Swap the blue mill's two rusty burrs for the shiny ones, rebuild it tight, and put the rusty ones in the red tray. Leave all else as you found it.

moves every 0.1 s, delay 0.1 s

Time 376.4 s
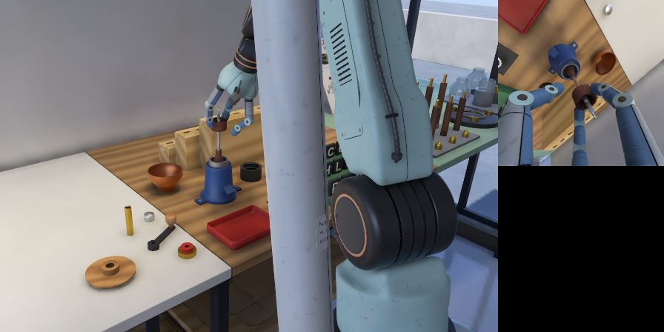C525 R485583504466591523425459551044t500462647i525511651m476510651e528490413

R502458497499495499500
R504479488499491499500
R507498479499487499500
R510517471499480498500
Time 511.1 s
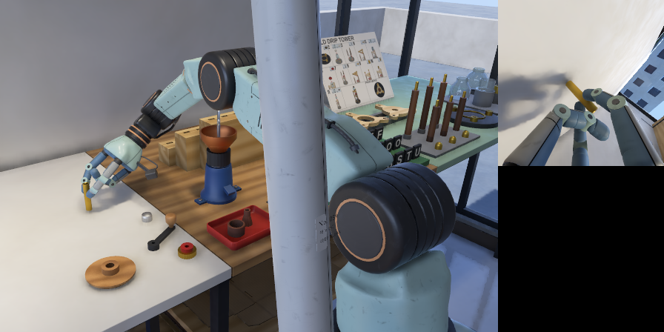C525 R410629485441564451450423460021t500528602i511505647m487505648e492551452

R500502500
hold
hold
R500501500
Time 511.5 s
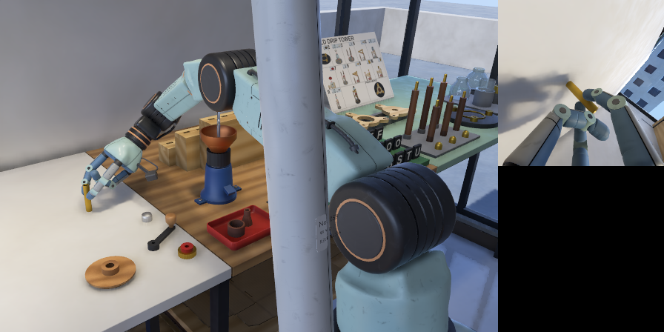C525 R410629485441564451450423460021t500528602i511506648m487506648e492551452

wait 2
Rt500499498i505503500m495503500
hold
Rt500500499
Ri505503499m495503499
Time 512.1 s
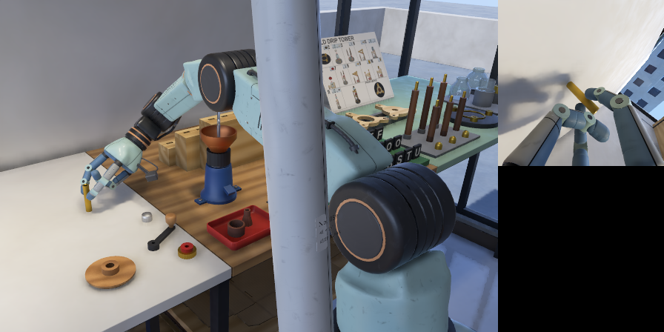C525 R410629485441564451450423460027t500528600i516508647m483509648e492551452

Rt500501501i504503499m496503499
Rt500500502i504503499m496503499
Rt500500502i506504500m495504500
Rm496503500
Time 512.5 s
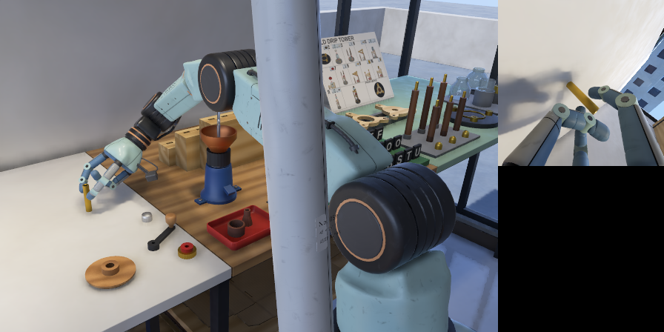C525 R410629485441564451450423460035t500528602i521511646m478512647e492551452

hold
Ri502502500
Ri501501500
hold
R500499500
R500493500
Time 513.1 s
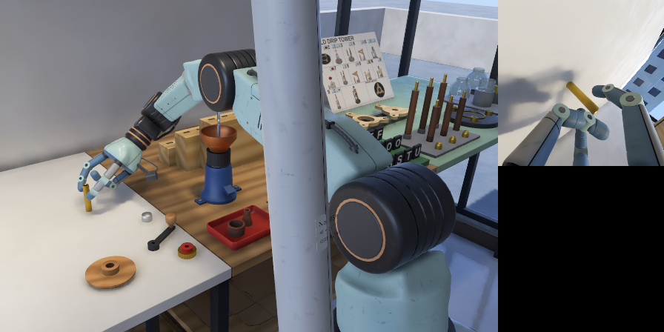C525 R410629485441564451450423460040t500528602i524514647m476514647e492551452

R500486500501500501500
R500479500
R500473500
R501474500
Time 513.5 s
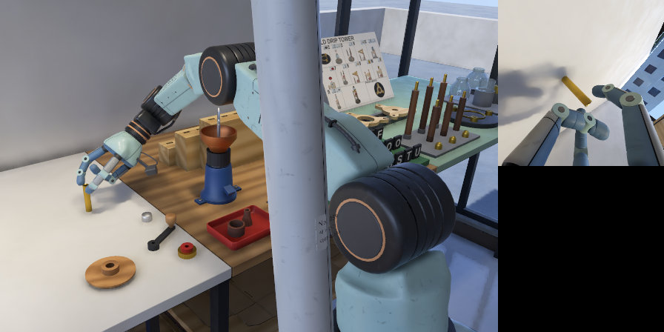C525 R410622485440564452451423459040t500528602i524514647m476514647e493546451

R500477500
R500486500
hold
hold
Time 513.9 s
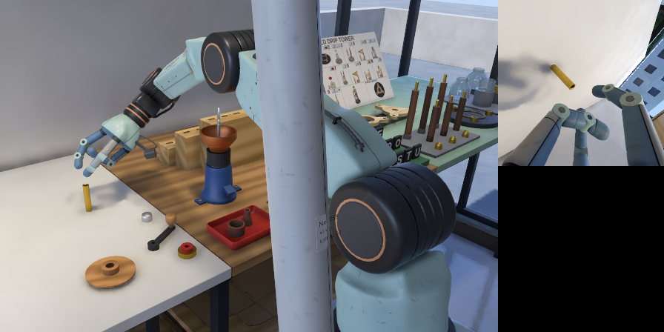C525 R410614485440564452451423459040t500528602i524514647m476514647e494542450

hold
R499499499510500487500t500489519i497498500m503499500
R498497498520500475500t500454542i499500500m500500499
R497494497525500470500t500447539i501500500
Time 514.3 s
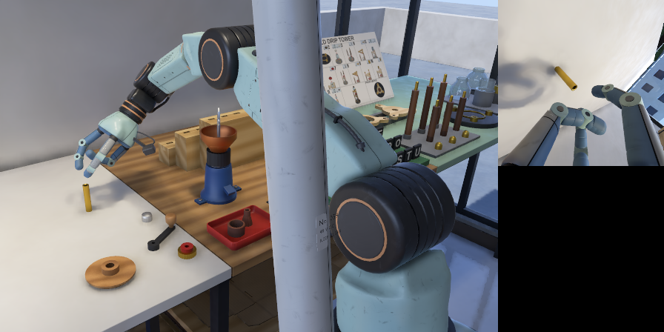C525 R410614485453579461438439450028t500513625i523513647m477513647e491538445

R497495498526500469500t500463521i501501500m499501500
R497496499527500469500t500483505
R496496499525500471500
R497497499516501482500
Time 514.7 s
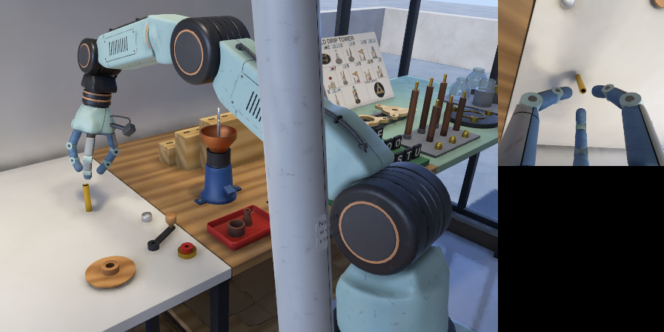C525 R410613485494600494423491437038t500474646i524514647m476514647e480537434

R499499500507501493500t500498501
Rt500498501
hold
hold
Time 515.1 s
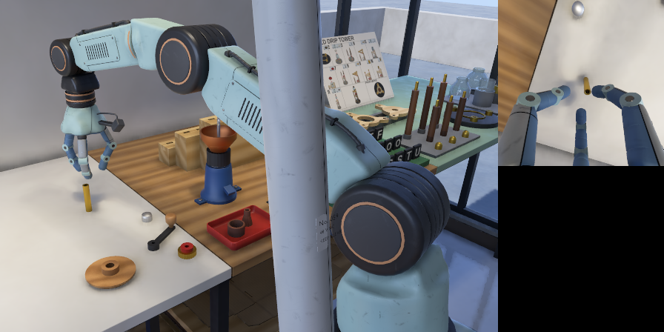C525 R410613485500600500422500437040t500472647i524514647m476514647e478538433

hold
hold
R499494499500504500500
R497491497500510500500
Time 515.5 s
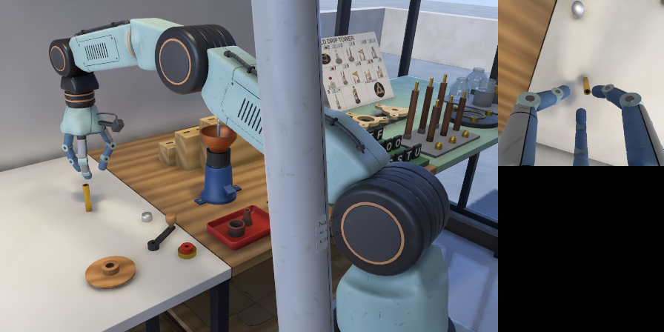C525 R410612485500600500421500439040t500472647i524514647m476514647e478538433

R494500495500516500500
R492512494500520500500
R494518496500515500500
R498517498500508500500
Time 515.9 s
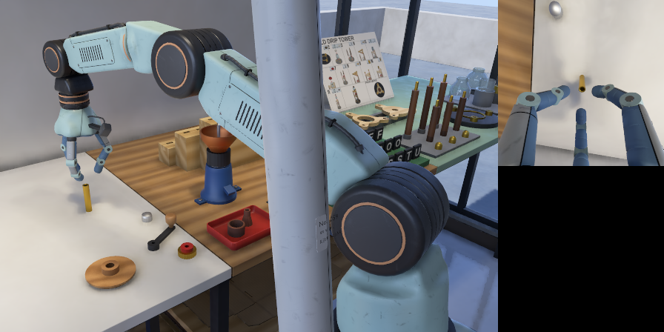C525 R407615483500600500409500459040t500472647i524514647m476514647e477541432

R500510500
R500504500
hold
hold
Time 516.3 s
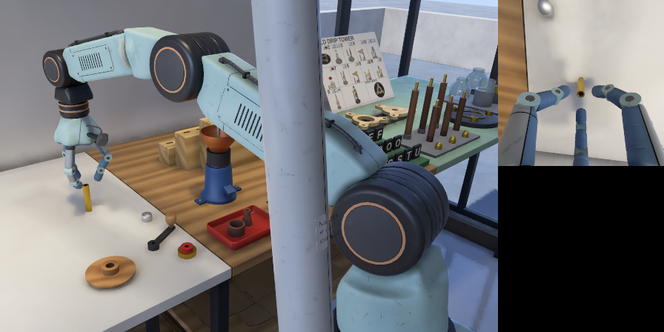C525 R407618483500600500408500462040t500472647i524514647m476514647e476541432

hold
R501510500t500512500i490494500m511494500
R501519500
R500519501t500513500i489494500m511493500
R500514501t500503499i497498499m504497499
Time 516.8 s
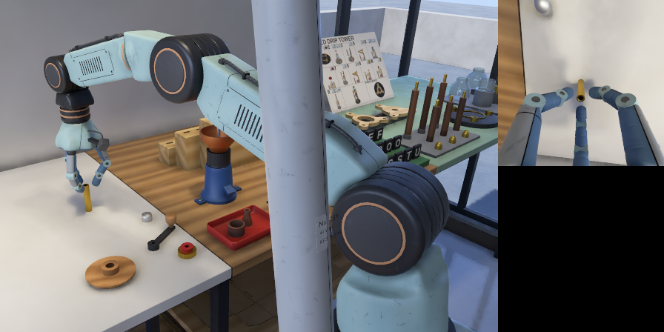C525 R407623483500600500408500462020t500483647i516509647m484510647e476543433

R500507500t500506497i492495496m508495496
Rt500502499i498498499m503498499
Rt500506498i494496497m507496497
Rt500509496i489494494m511494494
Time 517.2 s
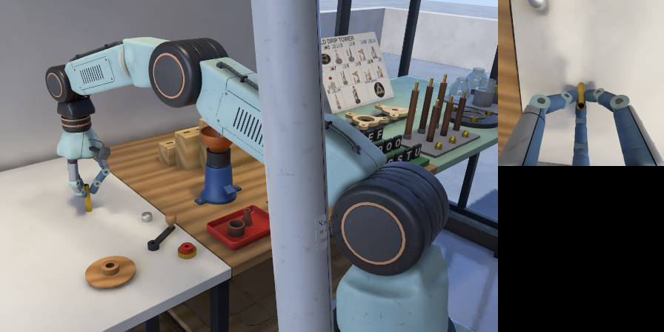C525 R407626483500600500408500462011t500487646i512507646m489507646e476544433

Rt500511495i487493493m513493492
hold
Rm512493493
hold
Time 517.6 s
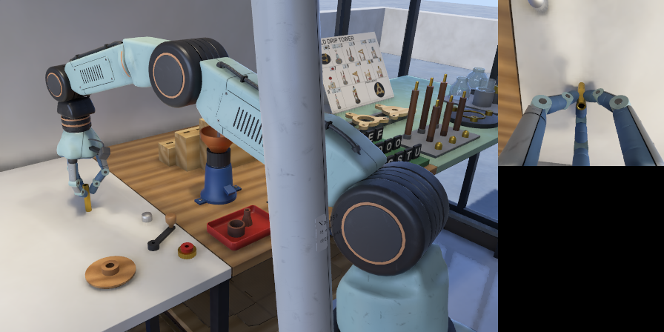C525 R407626483500600500408500462008t500488646i511507645m490506646e476544433

R500499500
R502492501
R505484502
R516474505
R529467508
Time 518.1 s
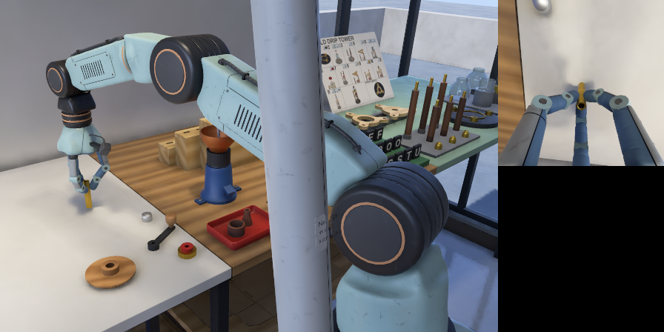C525 R409621484500600500408500462008t500488646i511507645m490506646e478538433

R540461512
R546458514
R548457515
R548458514
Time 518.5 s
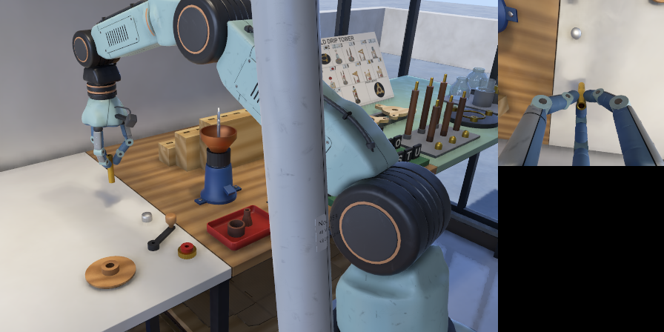C525 R426604489499600500408499462008t500488646i511507645m490506646e491520431

R550458515
R550458515
R550459516
R550459515
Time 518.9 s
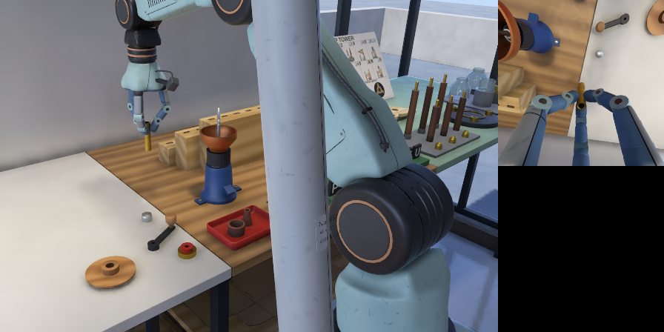C525 R448586496499600500408499462008t500488646i511507645m490506646e505507429

R549460515499500499500
R549461516
R548464515
R543470513
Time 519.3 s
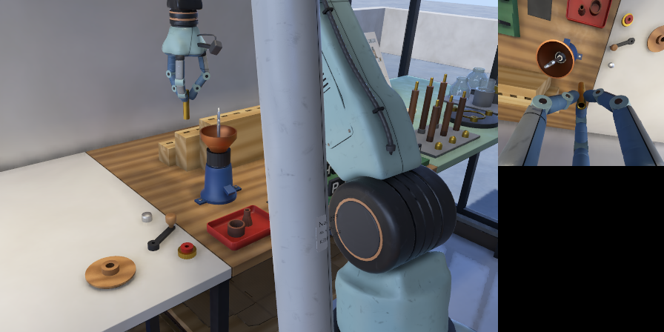C525 R469569502499600500408499462008t500488646i511507646m490506646e515501427

R532482510
R521494507
R510505503
R502510501
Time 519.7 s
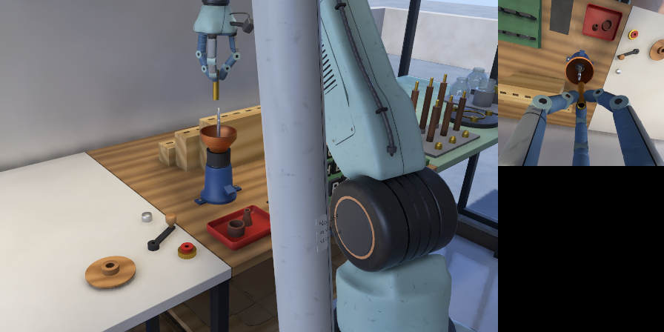C525 R482563506499600500408499462008t500488646i511507646m490506646e519500427

R500508500
hold
hold
hold
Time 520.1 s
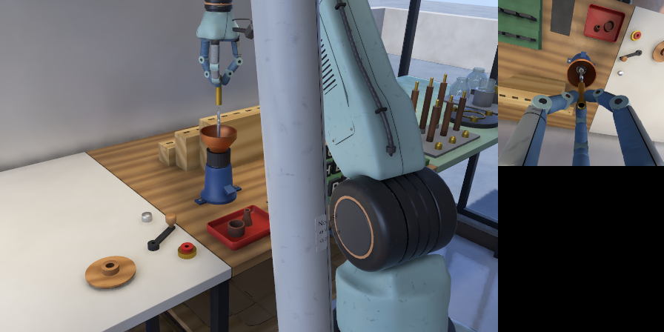C525 R482565506500600500408500462008t500488646i511507646m490506646e519500427

hold
R499504500
R499509500
R499512501
R500514501
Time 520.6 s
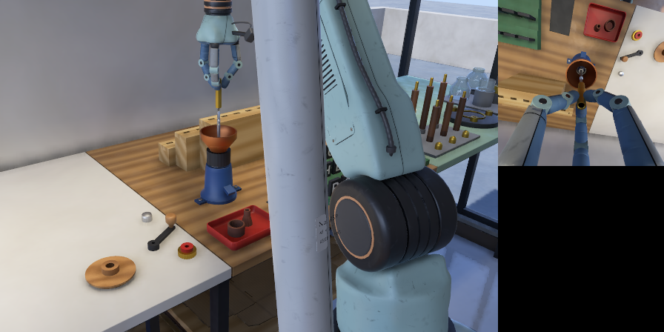C525 R481569506500600500408500462008t500488646i511507646m490506646e518500427

R500516500
R500518500
R500519499
R500519499
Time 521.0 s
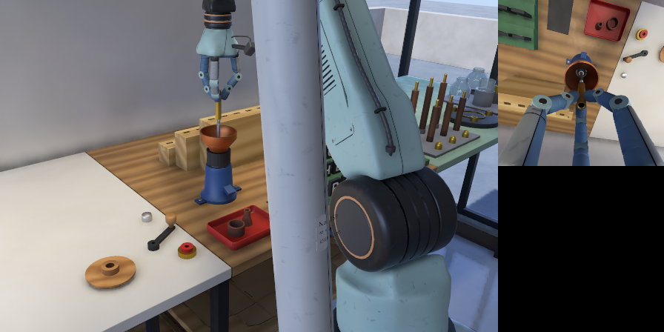C525 R482576506500600500408500462008t500488646i511507646m490506646e518501428

R500519500
R500519500
R500519500
R500520500
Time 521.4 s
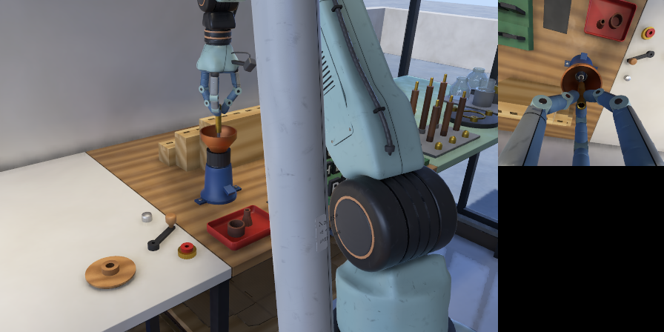C525 R482585506500600500408500462008t500488646i511507646m490506646e517502429

R500519500
R500518500
R500515500
R500512500
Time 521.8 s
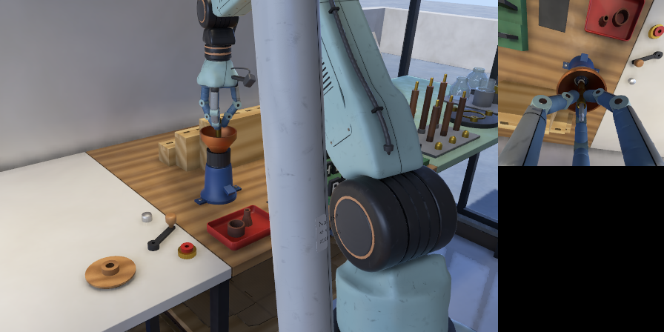C525 R482593506500600500408500462008t500488646i511507646m490506646e517503431

R500507500
hold
hold
hold
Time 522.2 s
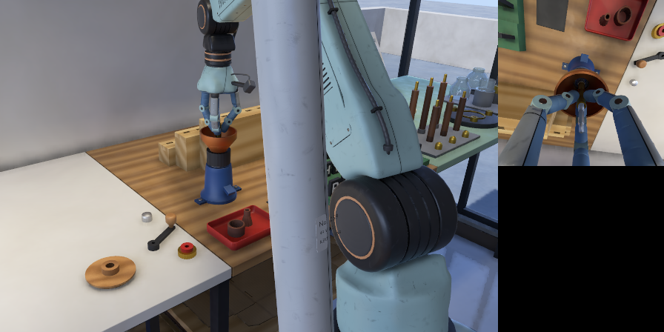C525 R482594506500600500408500462008t500488646i511507645m490506646e516503431

hold
R499501500500501500500t500505498i493497497m506497497
R499501501500502500500t500499500i499500500m501500500
R500501501500503500500t500498500i502501500m498501500
R500499500t500496500i503502500m496502500
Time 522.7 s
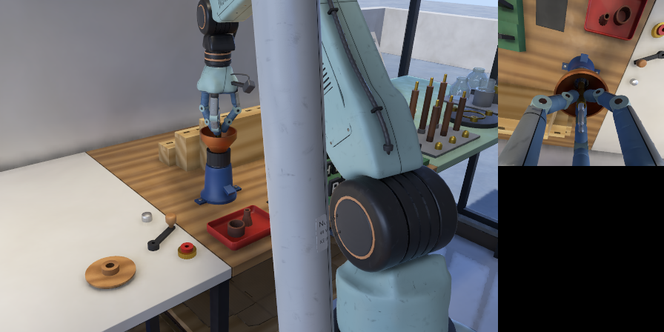C525 R481594506500600500407500464010t500487646i512507646m489507646e516503431

R500492500500499500500t500489500i509505500m490505500
R500481500500497500500t500477500i520512500m480511500
R500468500i518510501m482510501
R500461499500499500500t500488500i512507500
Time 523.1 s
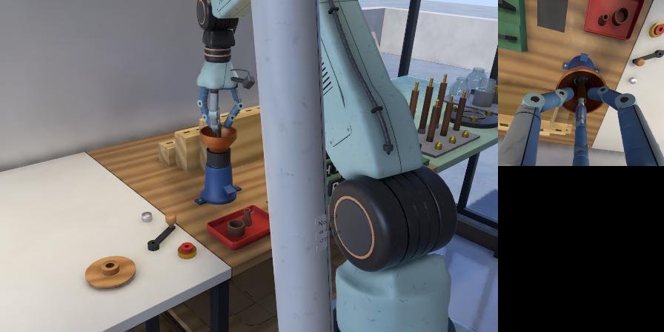C525 R481589506500600500407500462042t500469646i525515646m476514646e517502429

R498466496
R495477490
R487493478m499501500
R481506466
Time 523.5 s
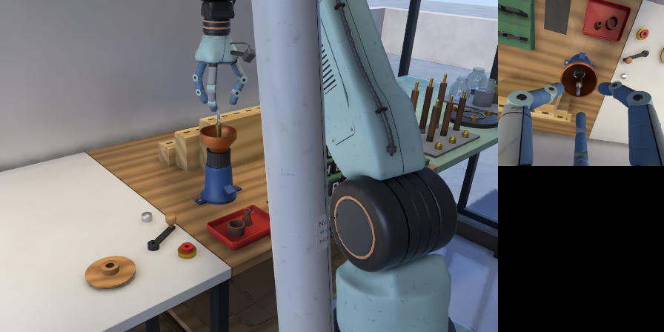C525 R480576503500600500408500462059t500462646i533519646m468518647e518498424

R476517456
R473523450
R472526450
R473527451
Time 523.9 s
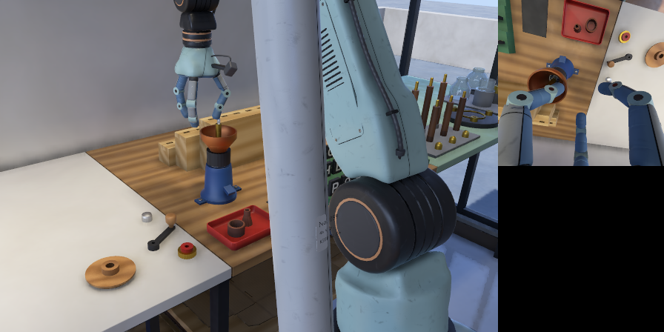C525 R469584483500600500408500462060t500462646i533519646m467519647e517494415

R473528451
R473528451
R473529452
R473530452
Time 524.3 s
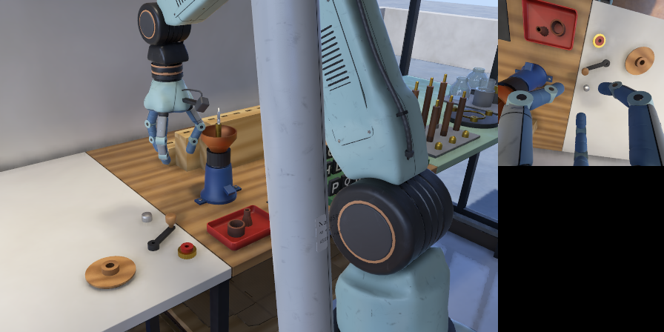C525 R457596462500600500408500462060t500462646i533519646m467519647e513493410

R474531453
R474532452500500501500
R474533453
R475534455
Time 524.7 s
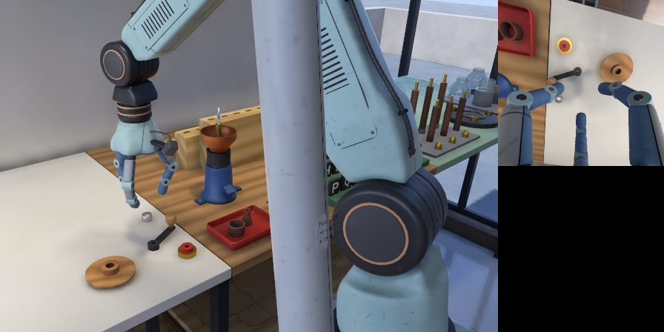C525 R445610441500600501408500462060t500462646i533519646m467519647e506495407

R477536459
R482533469
R490528482
R496521493
